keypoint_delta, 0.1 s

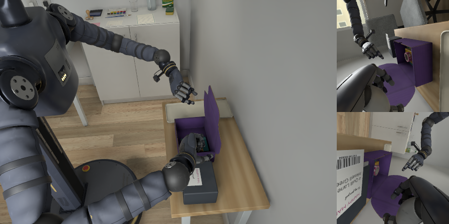R 99 616 466, 79 50 36, -41 0 91, 20, tips 15 22 124, 15 71 125, 6 44 75, -10 40 66, -21 39 59. L 78 615 741, 83 50 -23, 27 0 96, 28, tips 16 -17 124, 15 -76 125, 6 -44 74, -10 -40 66, -21 -40 59. Base. Camera 755, -3 68 73, 100 4 0

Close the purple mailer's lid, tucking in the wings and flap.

R518499502502500496499500504t500500500i500500500m500500500r500500500l500500500 L518500500500500496502500505t499497500i500504500m500500501r500500501l500500500 B500500500
